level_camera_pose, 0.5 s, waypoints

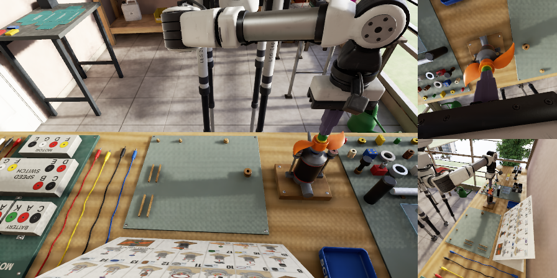R 239 355 340, 1 100 0, -100 1 10, 0. Base. Camera 582, -4 74 67, 100 6 0
R560589335501600500400501510000 B500500500

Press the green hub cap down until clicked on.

R560591335
